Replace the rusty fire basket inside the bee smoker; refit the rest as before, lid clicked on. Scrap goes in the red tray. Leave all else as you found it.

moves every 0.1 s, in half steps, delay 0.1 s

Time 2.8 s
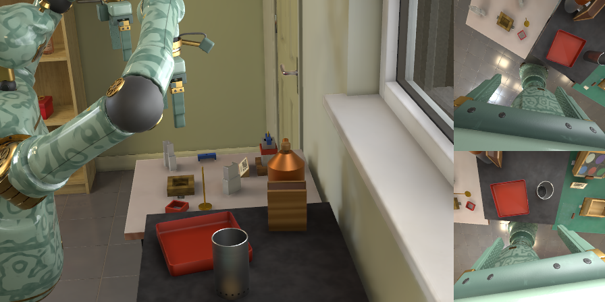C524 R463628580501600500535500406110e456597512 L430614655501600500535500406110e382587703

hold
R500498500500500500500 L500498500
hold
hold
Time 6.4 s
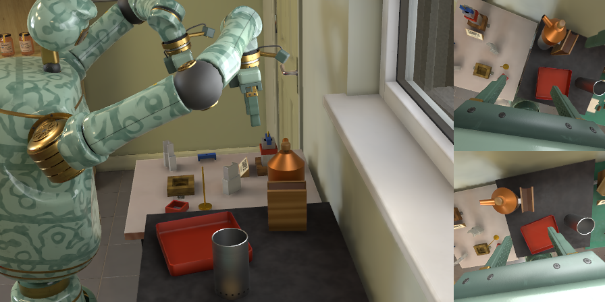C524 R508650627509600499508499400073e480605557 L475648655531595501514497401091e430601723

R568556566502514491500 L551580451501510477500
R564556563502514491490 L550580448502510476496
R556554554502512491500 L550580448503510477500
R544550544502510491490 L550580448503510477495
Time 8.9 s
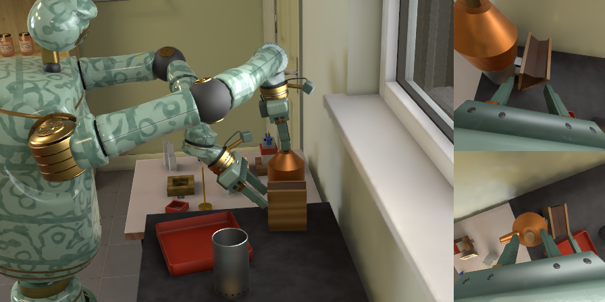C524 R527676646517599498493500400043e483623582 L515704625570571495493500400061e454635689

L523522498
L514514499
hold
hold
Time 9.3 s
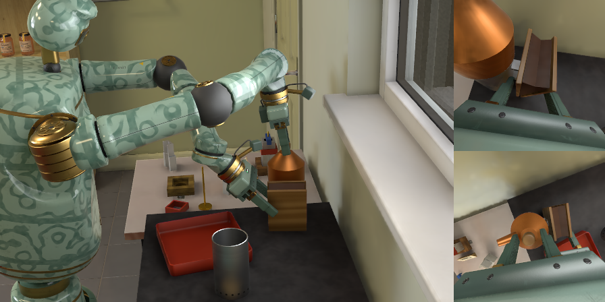C524 R527678645517599498493500400043e484624582 L519708624570571495493500400061e454638688

R499498502500500500460 L498498499500500500460
R499498502500500500460 L500498500500500500460
R498498499500500500475 L498498499500500500460
R498498499 L498498499500500500490
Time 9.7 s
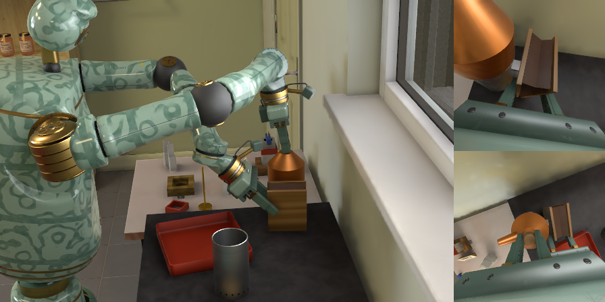C524 R527678646517599498493500400023e483624583 L519708625570571495493500400045e454638688

L498498499500500500490
L499498502500500500490
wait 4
R498492499
R498484499
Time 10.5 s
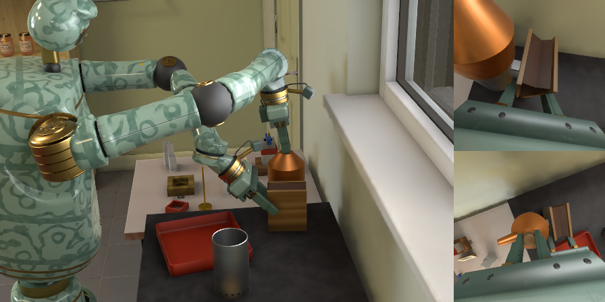C524 R527678646517599498492500400023e483624583 L519708624570571494493500400044e454638688

R498468499 L498498499
R497454500
R499446502
R500442500
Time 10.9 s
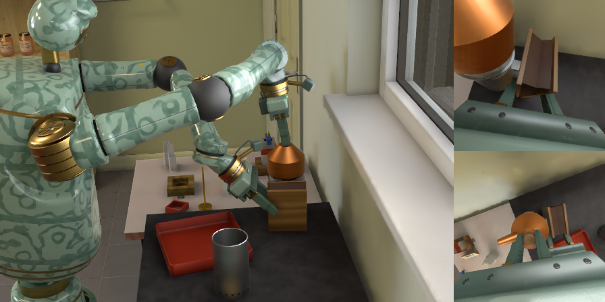C524 R527671646517599499493500400023e483621583 L519708625570571495493500400044e454638688

R498452499
R497468500
R498482499
hold
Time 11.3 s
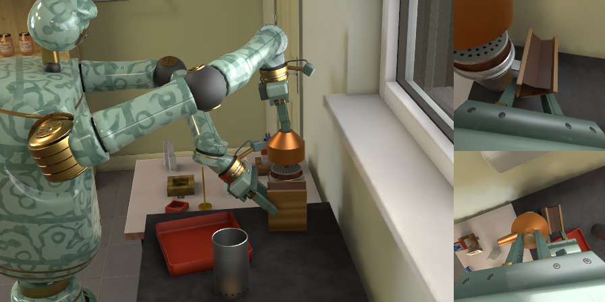C524 R527663646517599499493500400023e481615584 L519708625570571495493500400044e454638688

hold
hold
R499498502
hold
R497492500
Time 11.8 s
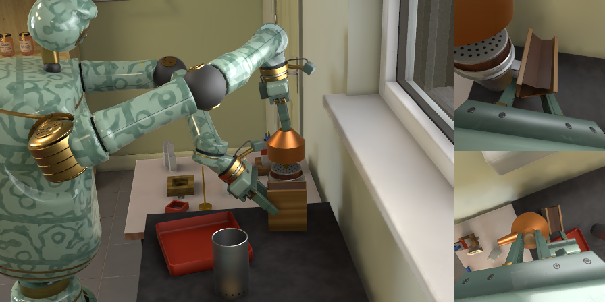C524 R527663646517599499493500400023e481615585 L519708624570571495493500400044e454638688

R498482499
R500464490500502500500
R501446480500504500500e496476489
R501446457501506498500e502476463
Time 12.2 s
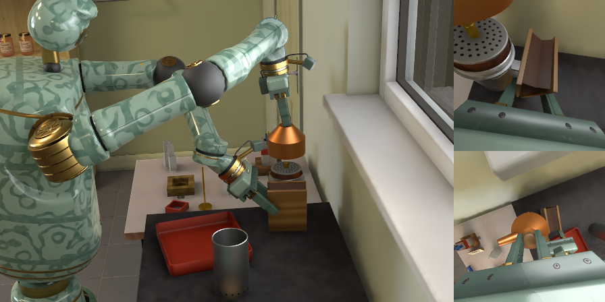C524 R527658644517599498492500400023e480613585 L519708624570571495493500400044e454638688

R503466430500506500500
R505492409500504500500
R506516399500504500500
R507532394500506500500
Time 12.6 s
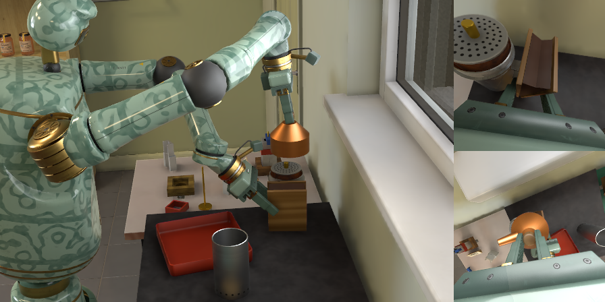C524 R529654627518598498488500401023e482610566 L519708624570571495493500400044e454638688

R507540394
R505542396499504502500
R504542397499504502500
R504542397499504502500
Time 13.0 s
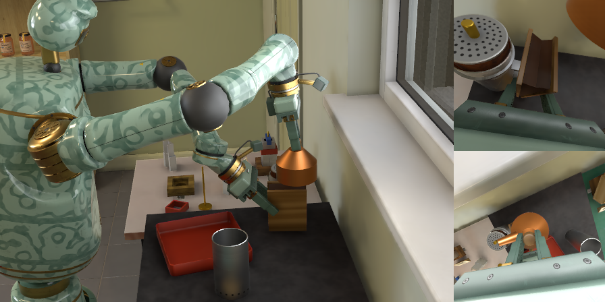C524 R531663605518598497485500401023e482615546 L519708624570571495493500400044e454638688

R505542396500504500500
R505542396500504500500
R505542396499506502500
R506544399
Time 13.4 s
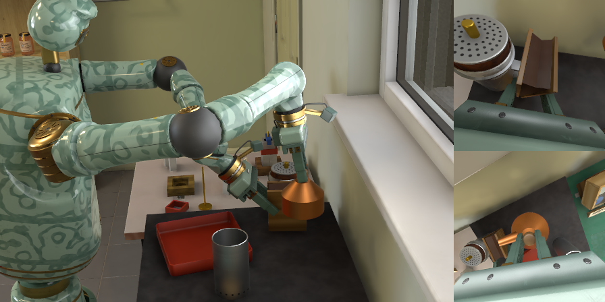C524 R532671586518598497482500402023e478619533 L519708624570571495493500400044e454638688

R506548399500504500500
R505554403500504500500
R504566410500506500500
R503576427500506500500
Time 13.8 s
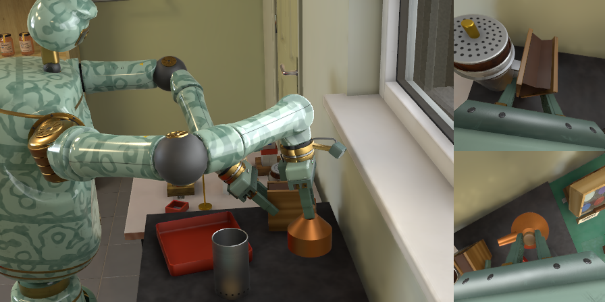C524 R534682565517599496479500402023e472625519 L519708624570571495493500400044e454638688

R502584444500504500500
R499578466500504500500
R499564486
R498546496
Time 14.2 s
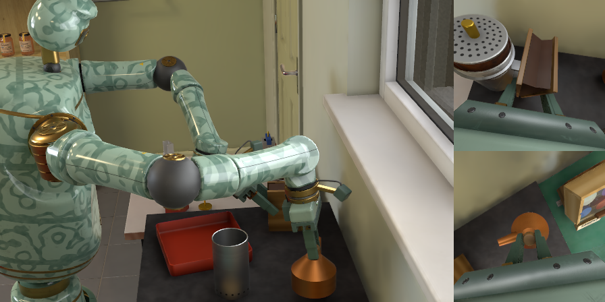C524 R535701555516599496475500403023e469634513 L519708624570571495493500400044e454638688

R497530500
R497516500
hold
R500500500
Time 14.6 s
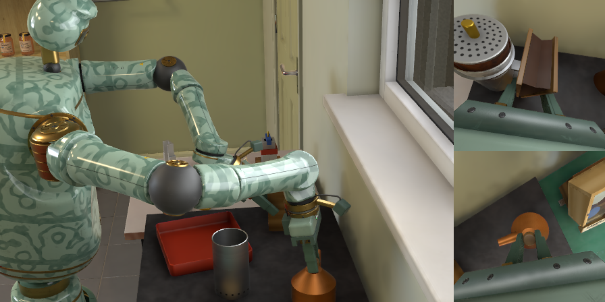C524 R535705555517598496475500403023e469636514 L519708624570571495493500400044e454638688

hold
hold
R500502500500500500521
hold
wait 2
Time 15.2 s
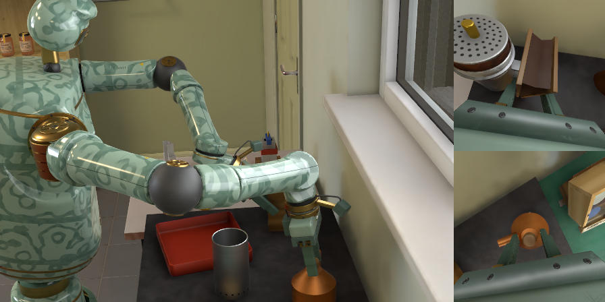C524 R535706555517599495475500403044e470637514 L519708624570571495493500400044e454638688

R497492500
R497482500
R500468500
R500456500
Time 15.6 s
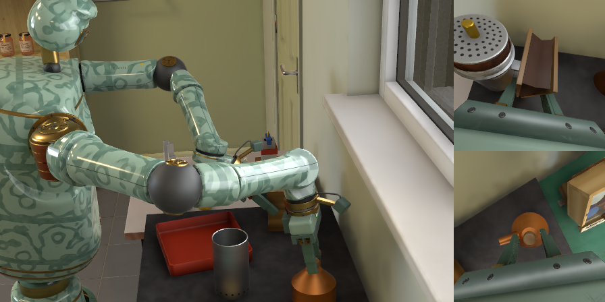C524 R535703555517598496475500403044e469635514 L519708624570571495493500400044e454638688

R498450512
R496454530500498500500
R496458556500496500500
R494462580500494500500
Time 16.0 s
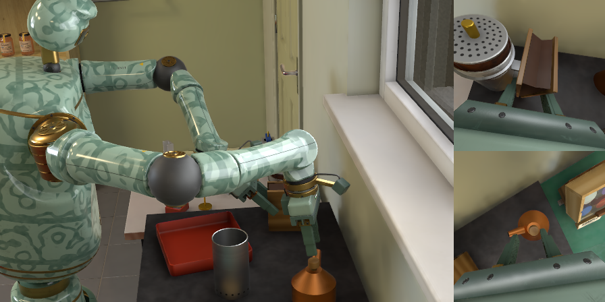C524 R534694559517598496476500403044e470632514 L519708624570571495493500400044e454638688

R491466599500494500500
R491472606500494500500
R492474607500496500500
R492474607500496500500
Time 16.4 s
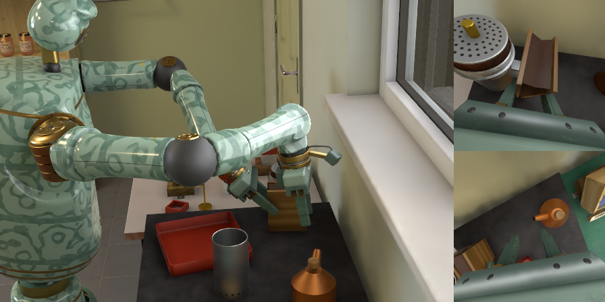C524 R532687582517598496481500402044e478628528 L519708624570571495493500400044e454638688

R489474608500494500495
R489474608
R489474608501494498500
R492476607501494498500
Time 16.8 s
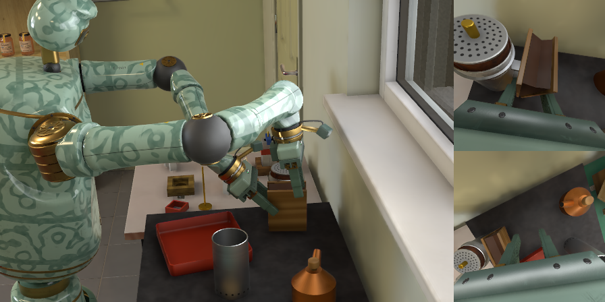C524 R530682604517598497484499401039e484625544 L519708624570571495493500400044e454638688

R492476607500494500500
R492476607500496500500
R489478608501494498500
R489482608501494498500
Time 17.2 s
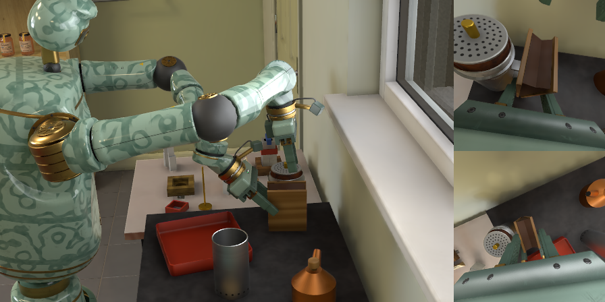C524 R529678624517599497487499401039e486622559 L519708624570571495493500400044e454638688

R491494599501494498493
R493512585501494498500
R494522557
R497526529
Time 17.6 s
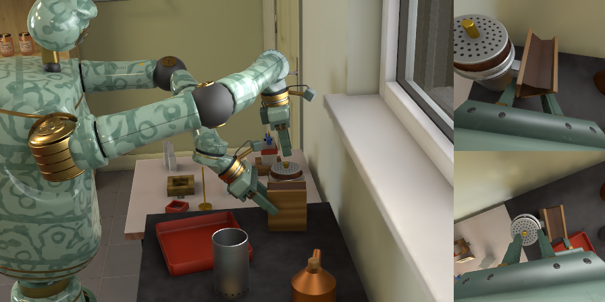C524 R527679644517599498492499400032e484624581 L519708624570571495493500400044e454638688

R500518510501498498500e502520507
hold
hold
R498498499
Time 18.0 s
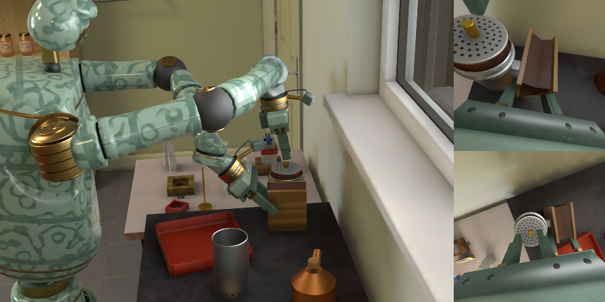C524 R527682646517598499492500400032e484626582 L519708624570571495493500400044e454638688

hold
R500502497
R500508497
R500518497
R498526499
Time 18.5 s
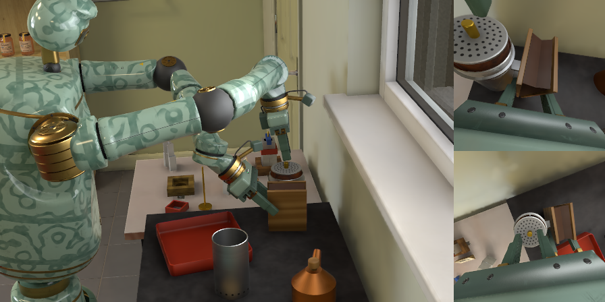C524 R527683645518598499492500400032e484627582 L519708624570571495493500400044e454638688

R498526499
R498520499
R498512499
R497506500
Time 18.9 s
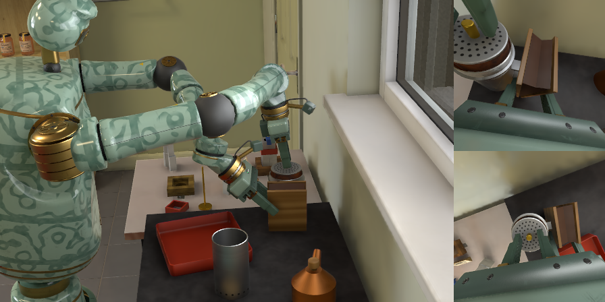C524 R527687645518598499492500400032e485630582 L519708624570571495493500400044e454638688

hold
hold
R500498500500500500496
hold
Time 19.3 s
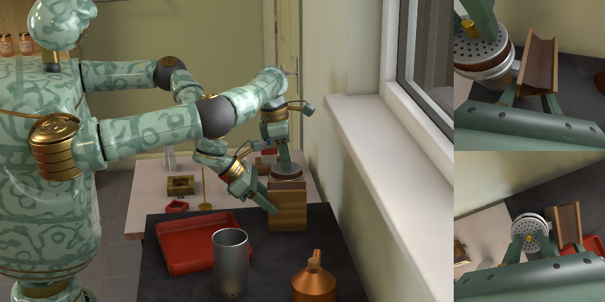C524 R527688645518598499492500400030e485630582 L519708624570571495493500400044e454638688

R498498499500500500496
R497498500
R500498500500500500496
hold
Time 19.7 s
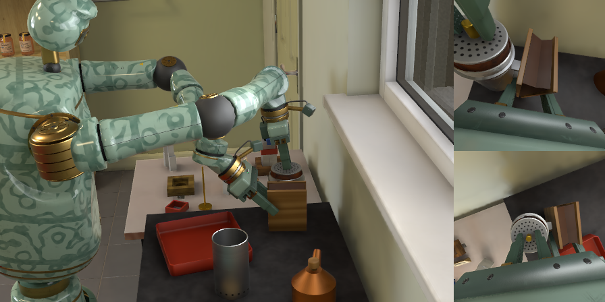C524 R527688645517598499492500400020e485630582 L519708624570571495493500400044e454638688

R498498499500500500496
R497498500
R497498500500500500496
hold
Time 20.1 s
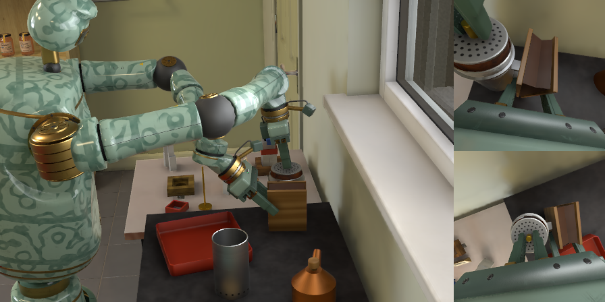C524 R527688645517598499492500400016e485630582 L519708624570571495493500400044e454638688

R498500499500500500497
hold
R500500500500500500497
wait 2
R498488499
R498474499
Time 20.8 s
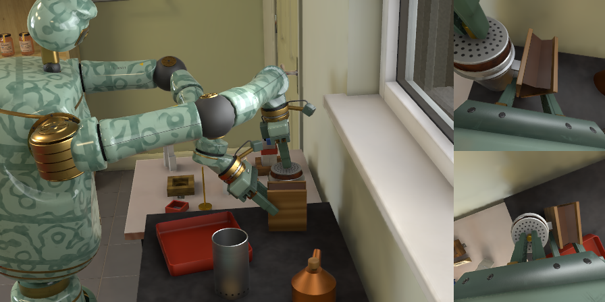C524 R527688645517598499492500400010e485630582 L519708624570571495493500400044e454638688

R501452493
R500440482
R501442454
R505458424
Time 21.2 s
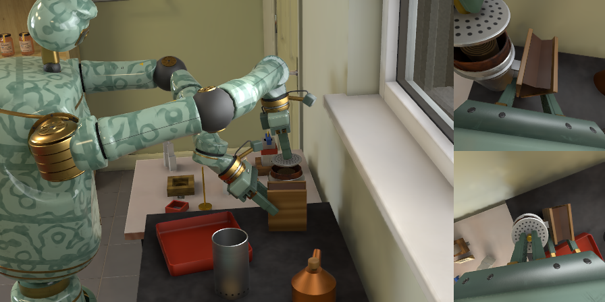C524 R527680644517598499493500400010e484625580 L519708624570571495493500400044e454638688

R506480401
R505498390
R505510387
R505518387499500502500e493514401
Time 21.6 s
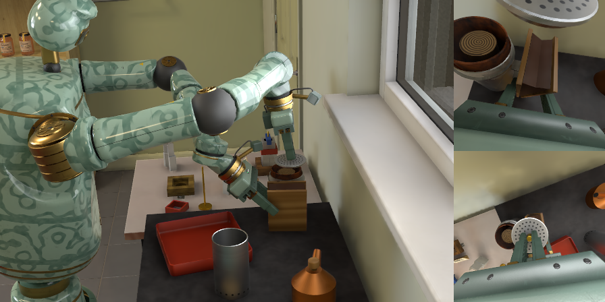C524 R529675622518598499493500400010e485621556 L519708624570571495493500400044e454638688

R506530391
R505542396
R504562410
R501580426
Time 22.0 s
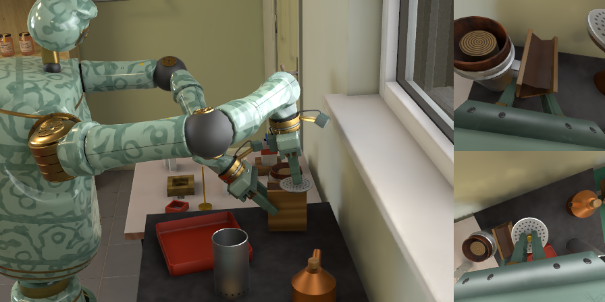C524 R531681603518598499493500400010e483625542 L519708624570571495493500400044e454638688

R501596449
R498602467
R497604485
R497598495
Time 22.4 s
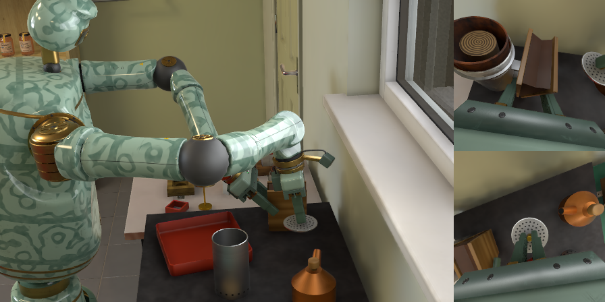C524 R531700591517598498493500400010e481634533 L519708624570571495493500400044e454638688

R497580500500500500500
R497560500
R499540502
R498526499
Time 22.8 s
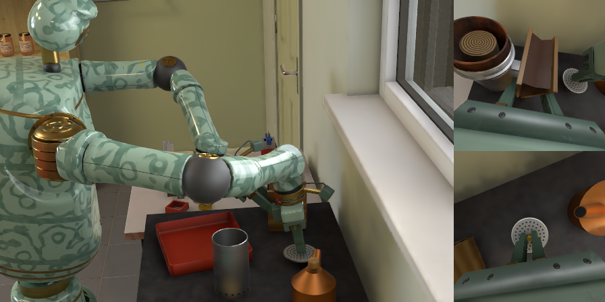C524 R531718590517599498492499400010e481643535 L519708624570571495493500400044e454638688

hold
R498502499
hold
hold
R499500502500500500521
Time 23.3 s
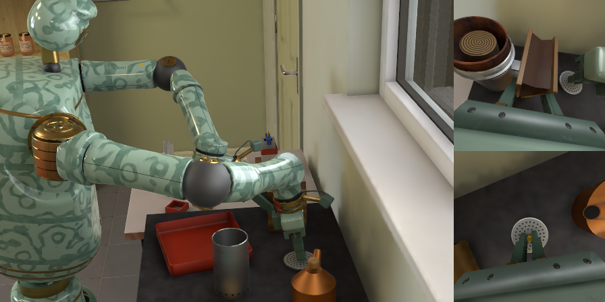C524 R531721590517598498492500400010e481645535 L519708624570571495493500400044e454638688

hold
hold
hold
R498494499
R498484499
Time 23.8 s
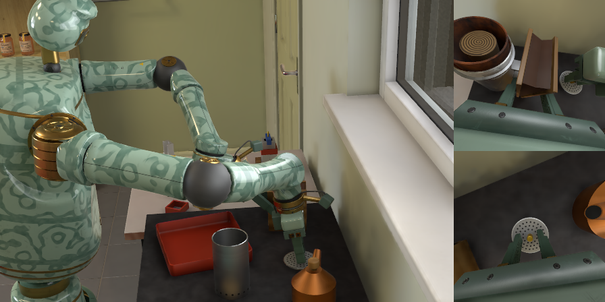C524 R531721590517598498492500400031e482645535 L519708624570571495493500400044e454638688

R500466500
R500444500502500501500
R500424503500500503500
R499406507499500504500
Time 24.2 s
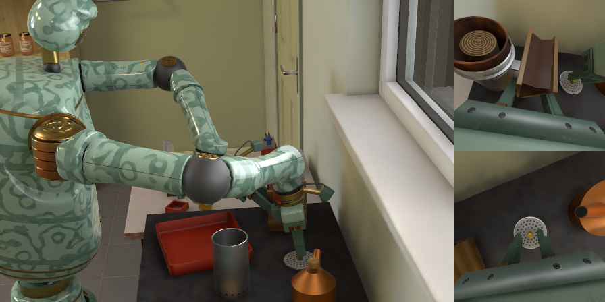C524 R531713590517599499492500400031e481640534 L519708624570571495493500400044e454638688

R498400522501500506500
R495402537501500508500
R496414556499500507500
R496426574499500507500
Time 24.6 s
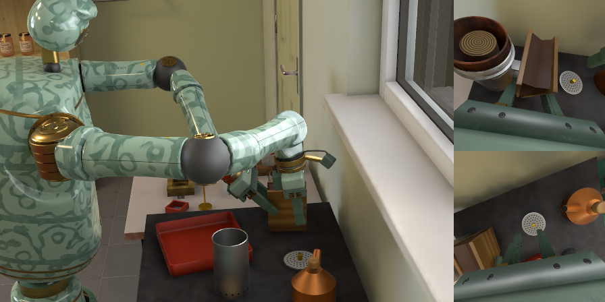C524 R531696594513599499493500400031e482632536 L519708624570571495493500400044e454638688

R495444589501500506510
R494460596501500506500
R493474600501500506500
R492480605501500506500
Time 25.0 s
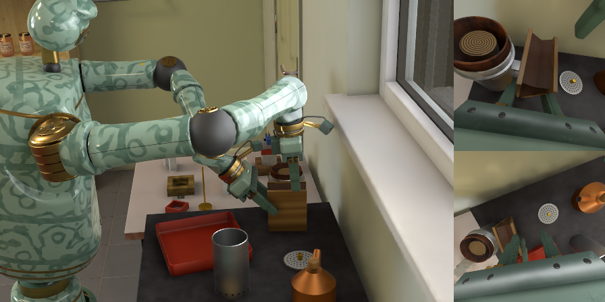C524 R529683611508600499493500400041e485625551 L519708624570571495493500400044e454638688

R492486605501500506500
R492492605502500504500
R492504595502500504500
R492518579502500504500
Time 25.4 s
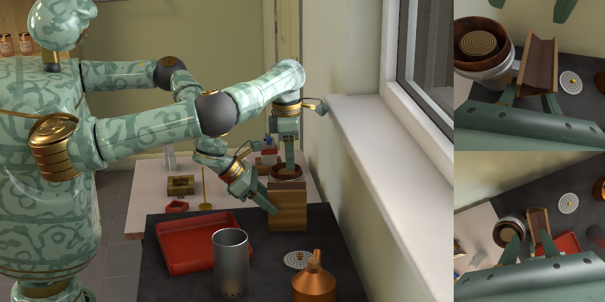C524 R528680636503600500493500400041e485625579 L519708624570571495493500400044e454638688

R495528553500500503500
R497528526 L498498499500500500500
R499520507500500500500
hold
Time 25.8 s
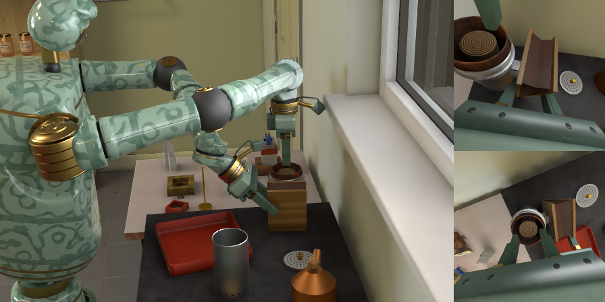C524 R527685645500600499493499400041e483629588 L519708624570571495493500400044e454638688

hold
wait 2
L499498502
R498498499
hold
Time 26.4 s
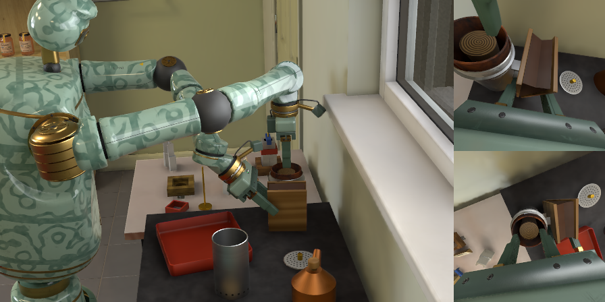C524 R527686645500600500493500400041e483630588 L519708624570571495493500400044e454638688

hold
R497502500
R496508502
R496516502
R499520502
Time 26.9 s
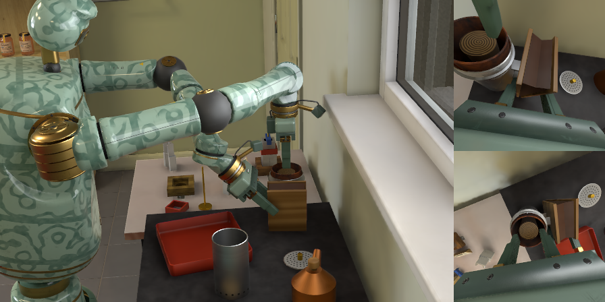C524 R527687645500600500493500400041e483630588 L519708624570571495493500400044e454638688

R499518502
R499512502
R497506500 L498498499
R498502499500500500509
